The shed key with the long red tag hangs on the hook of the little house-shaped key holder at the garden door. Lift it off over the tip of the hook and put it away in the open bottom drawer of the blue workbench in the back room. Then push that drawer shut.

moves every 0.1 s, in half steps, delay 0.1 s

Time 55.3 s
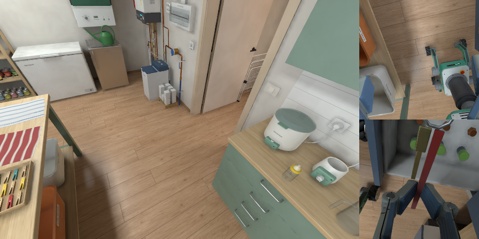C543 R000835202485595527413500450008e000701192 L067678220500600500413500451116e036643297

R492592484507500503500e511604494
R492590484506500502500e508606501
R494588484505500504500e506604507
R494586484505500504500
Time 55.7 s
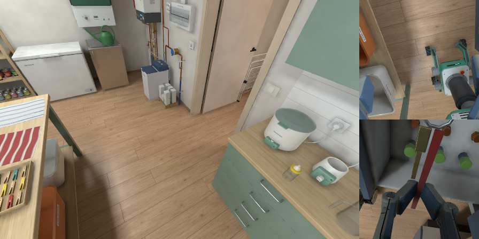C543 R000854199482593532413500450008e000722192 L067678220500600500413500451116e035643297

R492588484505500504500
R492590484505500504500
R496588490
R499588497
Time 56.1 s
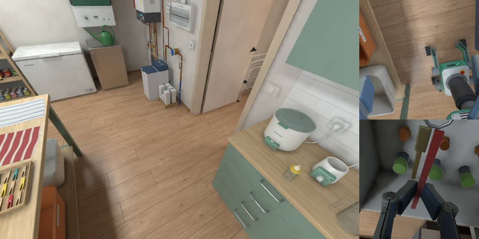C543 R000873195479591537413500451008e000744197 L067678220500600500413500451116e035643297

R500586500
R500586500
R500576500
R499562502
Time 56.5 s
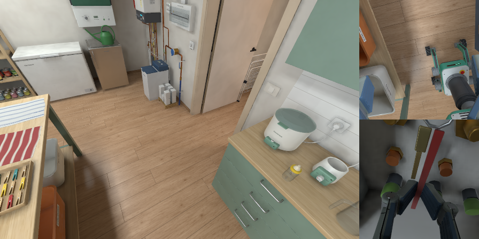C543 R000891195479591537413500451008e000765207 L067678220500600500413500451116e036643297

R500542500
R502526501
R502510501
hold
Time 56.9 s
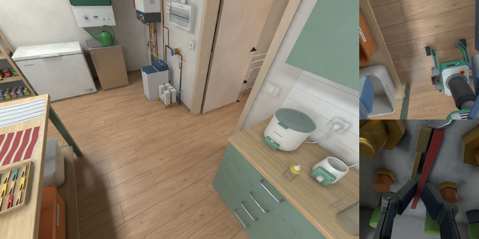C543 R000900195479591536413500451008e000774213 L067678220500600500413500451116e036643297

hold
hold
R499498502500500500510
R499498502500500500509
hold
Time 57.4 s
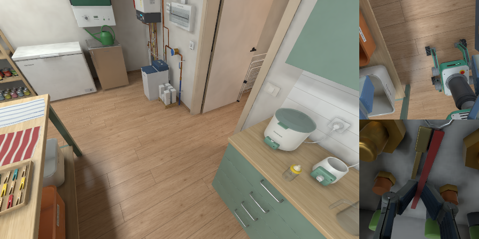C543 R000900195479591536413500451008e000775214 L067678220500600500413500451116e036643297

hold
hold
hold
R499488502
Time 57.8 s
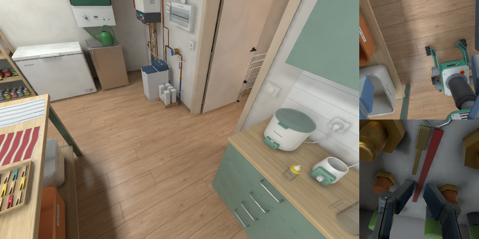C543 R000900195479591536413500451017e000775214 L067678220500600500413500451116e036643297

R499470502
R500442500
R500418500
R500402500
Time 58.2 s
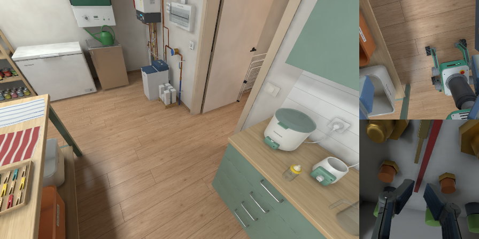C543 R000891195479591536413500451017e000761205 L067678220500600500413500451116e035643297

R499396502
R499392502
R503388503
R506384502
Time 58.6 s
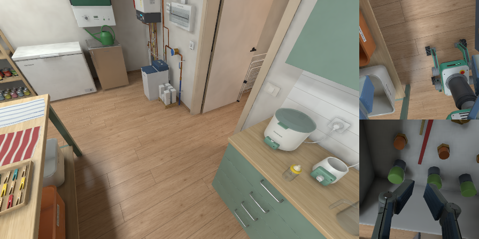C543 R000870195480591535413500451017e000738195 L067678220500600500413500451116e035643297

R506380502
R505404504
R503448503
hold
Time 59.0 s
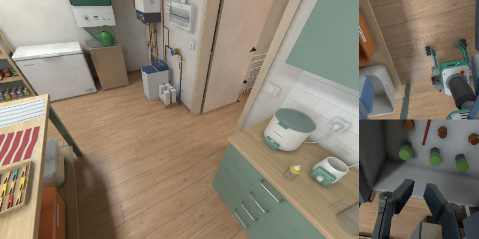C543 R000852196479591535413499451017e000719192 L067678221500600500413500451116e036643297

hold
hold
R512492512490510502483
R527488524480522507500
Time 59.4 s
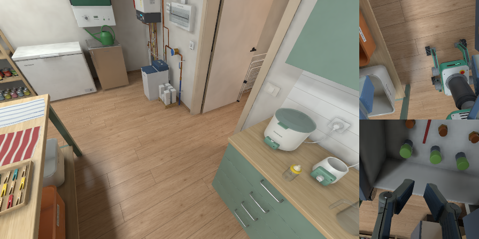C543 R000852196479591536413499451017e000720192 L067678220500600500413500451116e035643297

R535484530473528508500
R534484532473528508500
R533484529474528506500
R533484531474528506500
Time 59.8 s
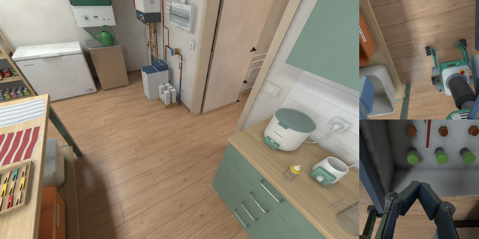C543 R000849203480596521405486472000e000714195 L067678220500600500413500451116e035643297

R533484529473528508500
R533486531473528508500
R533488529473528508500
R533488529473528508500
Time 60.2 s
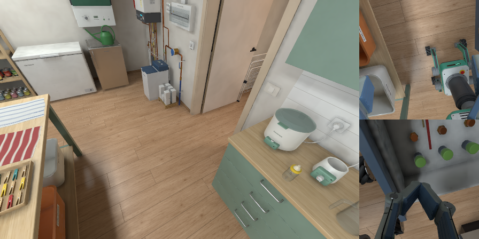C543 R000847209478597506403478495000e000711200 L067678220500600500413500451116e035643297

R536492528473528508500
R537494526474528506500e554510536
R537498526474528506500e554512538
R535500525473530508500
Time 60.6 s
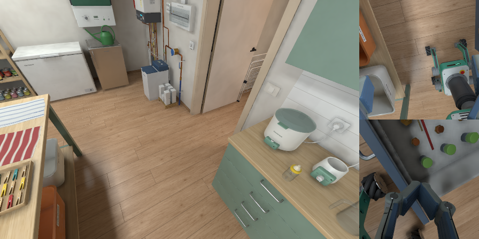C543 R000846213473596494405475517000e000711206 L067678220500600500413500451116e035643297

R537504526473528508500e560520549
R538506524473528508500e541522537
R538510522474528506500e520524519
R536512522474528506500e511528511
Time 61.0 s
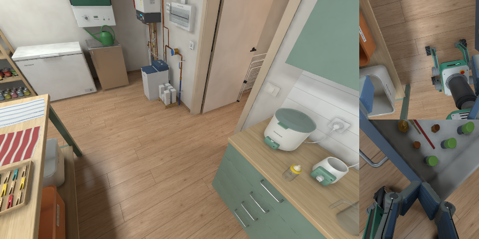C543 R000848219465592481413476543000e000716215 L068678221500600500413500451116e035643297

R536514524473528508500e499538502
R535516521473528508500e486548492
R528524516474528506500e476558486
R519532512474528506500e474570489
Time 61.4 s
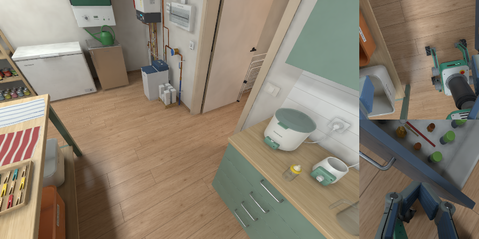C543 R000852223455585472425481564000e000725214 L068678221500600500413500451116e035643297

R508542506473528508500e485578505
R501550503473528508500e480582507
R494556498474526506500e473588508
R487558495474526504500
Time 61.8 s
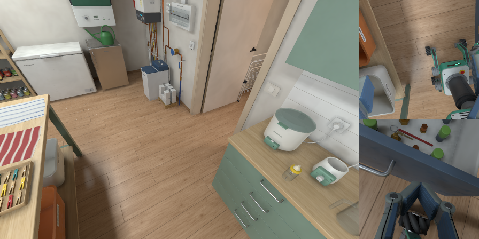C543 R000861224445577468439490578000e000737214 L068678221500600500413500451116e035643297

R479548489479520504500
R473532487486514503500
R463516480493508501500
R456504475
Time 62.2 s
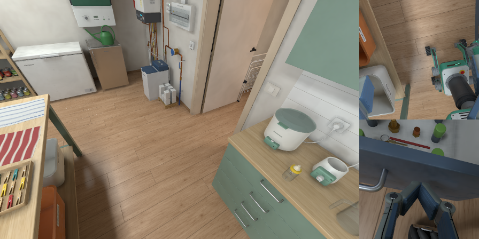C543 R000870220438571466451499587000e000751216 L068678221500600500413500451116e036644297

R446498469498500499500
R433496463
R421498456
R414498451
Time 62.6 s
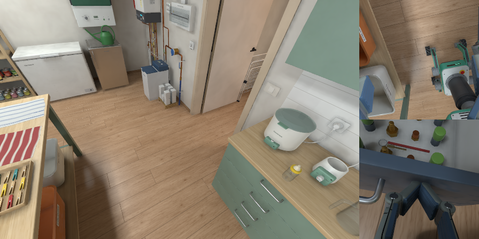C543 R000870214439571465451500587000e000750211 L068678221500600500413500451116e036643297

R410496450
R410496450
R412496450
R410496450
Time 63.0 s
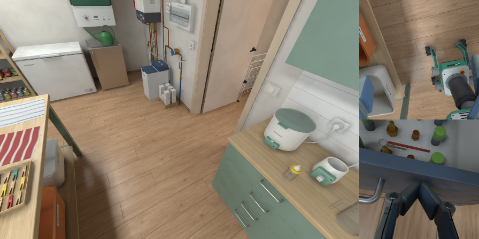C543 R000871205439571466451500587000e000749207 L068678221500600500413500451116e036644297

R410496450
R410496450
R412496450
R412496450e454500485
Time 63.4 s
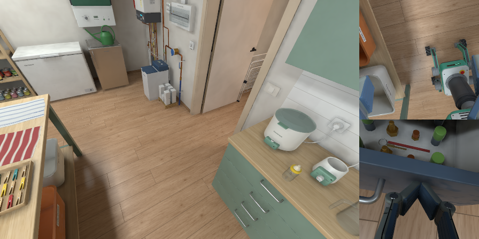C543 R000871194439571466451500587000e000748200 L067678221500600500413500451116e036643297

R412496450
R415496454
R433494463
R454494476
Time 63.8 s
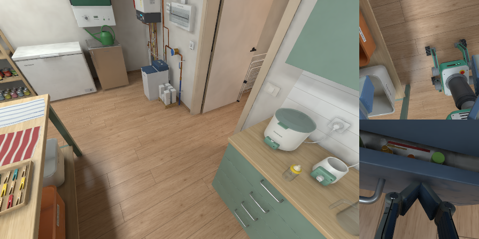C543 R000871185439571465451500587000e000749198 L067678220500600500413500451116e036643297

R470496483
R472496484
R480496490
hold
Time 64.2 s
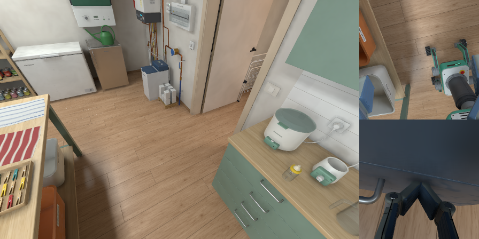C543 R000871182439571466451499587000e000749197 L067678220500600500413500451116e036643297

hold
hold
R522486514
R554476531499500502540
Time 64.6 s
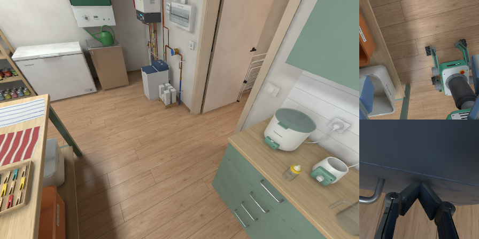C543 R000871182439571466451499587000e000749197 L067678220500600500413500451116e036643297

R581466545500500500540
R580456547500500500540
R582450547500500500540
R582448547499500502540
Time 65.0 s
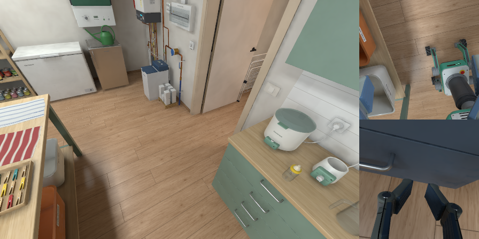C543 R000862192439571465450500587040e000740197 L067678220500600500413500451116e036643297

R582446547499500502540
R577450545500500500540
R550466530500500500540
R519486512500500500540
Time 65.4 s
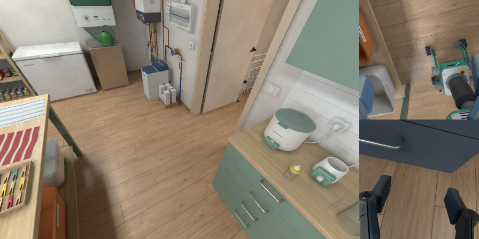C543 R000854200439571465450500587080e000734198 L067678220500600500413500451116e036643297

R501496503501500503536
hold
R500498500500500500500
hold
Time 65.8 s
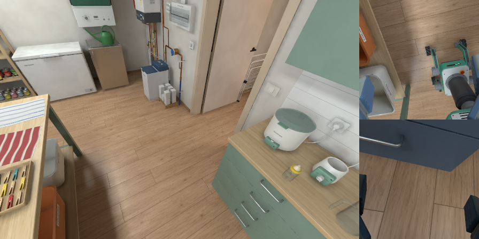C543 R000853200439571465450499587116e000733199 L067678220500600500413500451116e035643297

hold
hold
hold
hold
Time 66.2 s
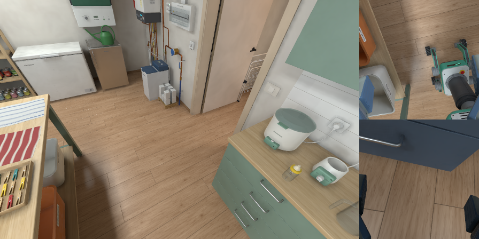C543 R000853200439571465450499587116e000733199 L067678220500600500413500451116e035643297

hold
hold
hold
hold
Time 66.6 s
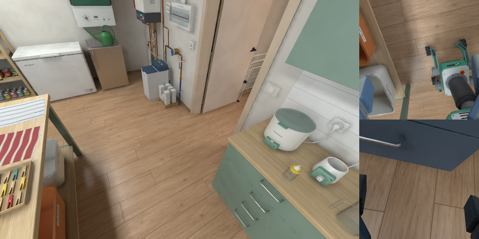C543 R000853200439571465450499587116e000733199 L067678220500600500413500451116e035643297

done
